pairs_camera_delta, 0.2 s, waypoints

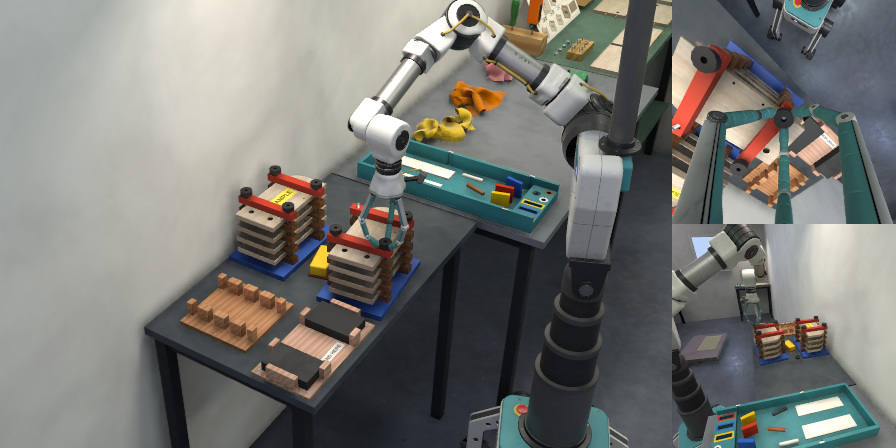R 119 43 2114, 0 82 57, -30 54 -79, 26, tips 0 -20 198, 17 10 199, -17 10 199. Base. Camera 1437, 0 -82 -57

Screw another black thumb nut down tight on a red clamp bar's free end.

position x=+0 y=+0 z=+0 rotation rx=-0.1 ry=+1.7 rz=+1.1 grip=-16 thumb thumb_x=+0 thumb_y=+8 thumb_z=-2 index index_x=-12 index_y=-6 index_z=-4 middle middle_x=+11 middle_y=-8 middle_z=-4 | base forward=+0 left=+0 turn_left=+0.0
